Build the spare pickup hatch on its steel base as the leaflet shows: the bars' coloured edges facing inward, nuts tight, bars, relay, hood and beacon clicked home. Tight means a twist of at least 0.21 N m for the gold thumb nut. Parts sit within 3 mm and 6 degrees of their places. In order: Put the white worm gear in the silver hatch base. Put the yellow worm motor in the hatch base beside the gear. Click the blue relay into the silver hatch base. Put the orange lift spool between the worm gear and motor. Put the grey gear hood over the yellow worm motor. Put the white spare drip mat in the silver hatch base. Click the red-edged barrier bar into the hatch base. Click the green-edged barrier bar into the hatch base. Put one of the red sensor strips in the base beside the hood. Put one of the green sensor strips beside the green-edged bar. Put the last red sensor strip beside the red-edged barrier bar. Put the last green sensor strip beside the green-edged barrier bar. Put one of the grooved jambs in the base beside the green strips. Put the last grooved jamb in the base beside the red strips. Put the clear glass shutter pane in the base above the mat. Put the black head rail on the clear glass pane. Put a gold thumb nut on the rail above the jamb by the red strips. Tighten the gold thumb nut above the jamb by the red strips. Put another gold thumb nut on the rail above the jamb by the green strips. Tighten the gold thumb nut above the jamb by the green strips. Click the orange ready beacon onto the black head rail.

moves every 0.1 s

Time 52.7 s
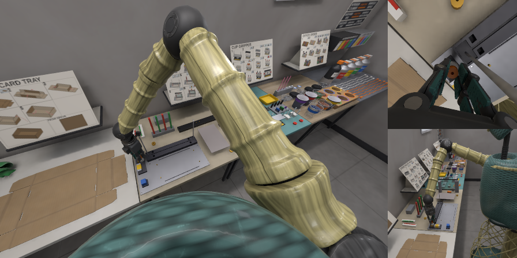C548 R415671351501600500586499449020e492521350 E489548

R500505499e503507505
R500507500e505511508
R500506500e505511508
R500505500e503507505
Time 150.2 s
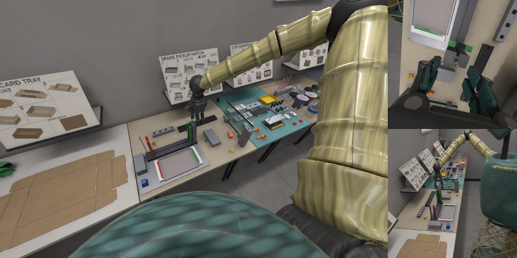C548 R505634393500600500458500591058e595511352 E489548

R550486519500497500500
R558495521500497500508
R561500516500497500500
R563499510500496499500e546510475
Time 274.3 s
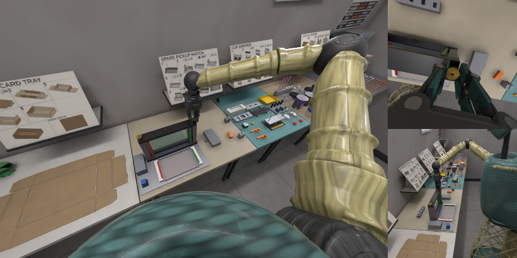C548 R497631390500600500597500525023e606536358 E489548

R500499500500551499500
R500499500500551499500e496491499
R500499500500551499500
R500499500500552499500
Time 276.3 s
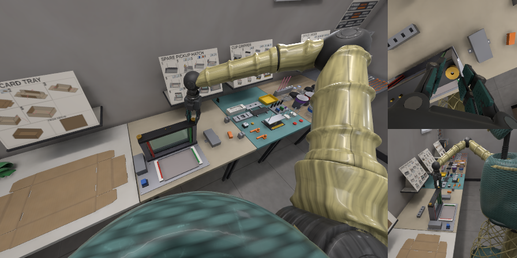C548 R497630390501600500597499476039e605533358 E489548

R500500500500449500500
R499500500500449500500e504511502
R499500500500448500500
R500500500500448500500
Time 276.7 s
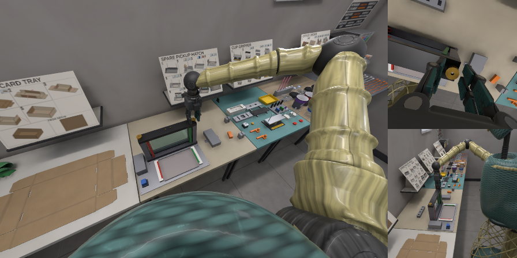C548 R497630390500600500585500553039e607537358 E489548

R500500500500449500500
R499500499500450500500e505510501
R499500499500451501500
R500500500499451500500
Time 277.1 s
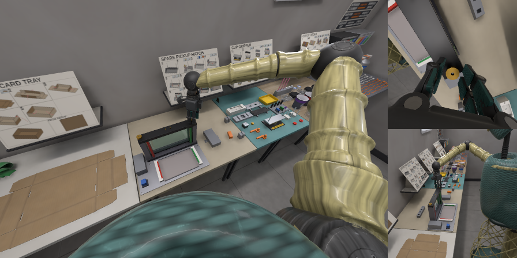C548 R497630390500600500524500597039e608541359 E489548

R500499500500451500500
R499500500500451500500
R499500499500451500500e503509501
R500500500500451500500
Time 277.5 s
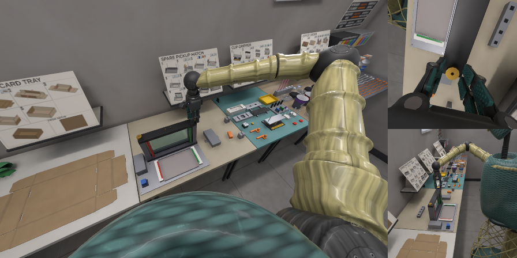C548 R497630390500600499451500587039e609544359 E489548

R500500500500451500500
R499500500500451500500
R499500499500451500500e502508501
R499500499500451500500
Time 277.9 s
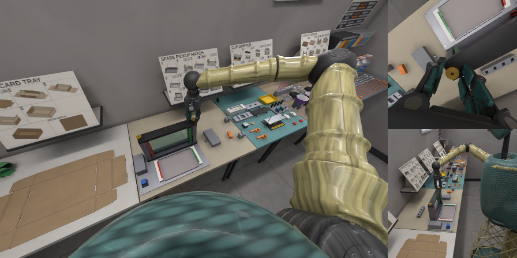C548 R497630390500600500405500530039e610546359 E489548

R500500500500451500500
R500500500500451500500
R500499500500451500500e501507501
R499499500500454500500
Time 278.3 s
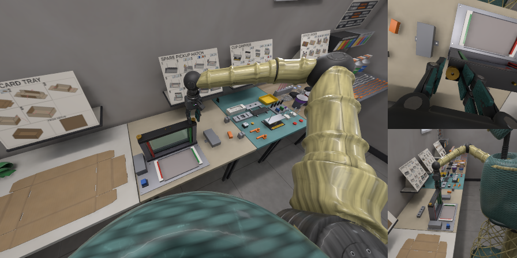C548 R497630390500600499410500457039e610549360 E489548

R499500500500471500500
hold
hold
hold
hold
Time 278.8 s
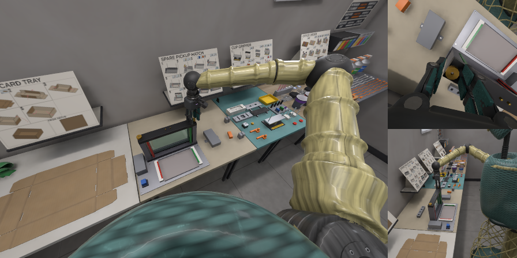C548 R497631390500600499424500435039e610550360 E489548

hold
R500500499
hold
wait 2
R500500500500521500477
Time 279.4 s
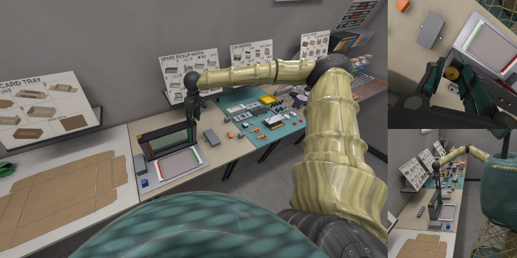C548 R497631390500600499424500436039e610550360 E489548

R500500500500543500500
R500499500500550500500e501497499
R500499500500550500500
R500499500500550500500
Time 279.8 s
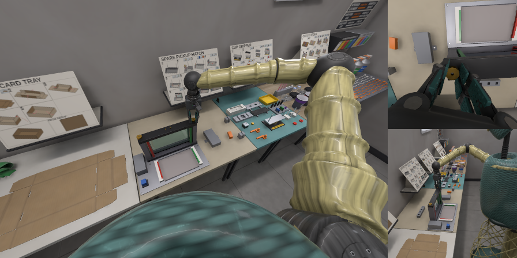C548 R497631390500600499400500501023e610548359 E489548

R500499500500550500500
R500499500500550500500e499495499
R500499500500550500490
R500499500500550499500
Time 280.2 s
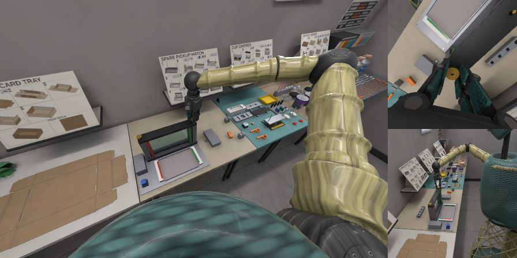C548 R497631390500600500429500570023e610545359 E489548

R500499500500550499500e498494500
R500499500500550499500
R501499500500550500500
R501499500500550500500
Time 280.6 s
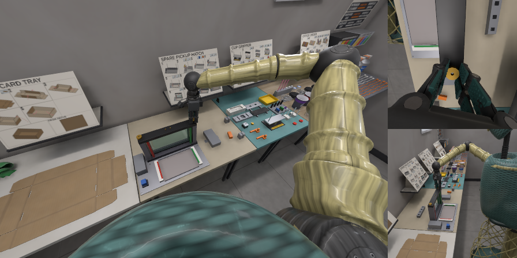C548 R497631390500600500497500600023e609542359 E489548

R501499500500551499500
R500499500499551499500e497494500
R500499500499550499500
R500499500500550499500
